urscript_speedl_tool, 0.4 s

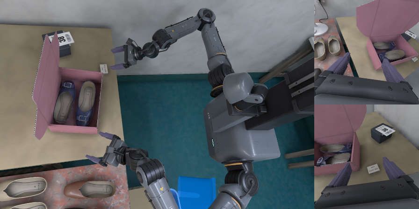R 38 1016 650, -83 56 -3, -4 -1 100, 92. L -4 934 174, -75 57 33, 40 0 92, 94. Base. Camera 1173, 24 90 37, 97 -26 0

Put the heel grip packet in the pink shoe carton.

speedl(in_tool([-0.101, 0.036, 0.066, 0.17, -0.07, -0.11]), a=5) # right
rq_move(18) # right
speedl(in_tool([0.000, 0.000, 0.000, 0.00, 0.00, 0.00]), a=5) # left
rq_move(0) # left
set_base([0.000, 0.000, 0.000])
